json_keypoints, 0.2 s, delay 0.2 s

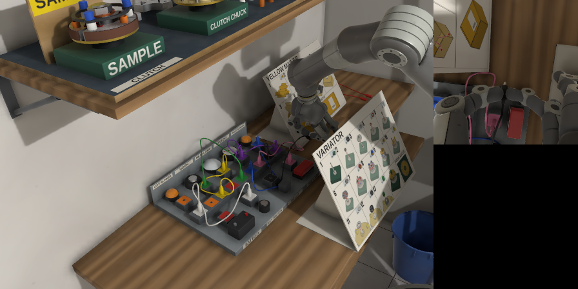R 543 -179 960, -3 -28 -96, -97 23 -4, 3, tips 0 -16 160, 30 95 176, 0 10 161, -30 99 175. Base. Camera 293 1013 1739, 38 -74 -55, -91 -41 -8
{"arm": {"points": [546.5, -145.4, 1075.5, 554.7, -181.7, 960.8, 532.2, -176.3, 959.8], "thumb": [0.0, -16.4, 159.7], "index": [30.3, 94.7, 176.0], "middle": [0.0, 10.1, 161.4], "ring": [-30.3, 99.2, 175.0]}, "base": [0.0, 0.0, 0.000]}

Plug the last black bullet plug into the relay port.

{"arm": {"points": [547.0, -136.1, 1118.8, 576.5, -143.2, 1002.2, 557.8, -137.0, 998.8], "thumb": [0.0, 4.7, 144.5], "index": [30.3, 94.4, 175.8], "middle": [0.0, -20.7, 137.3], "ring": [-30.3, 99.0, 175.1]}}
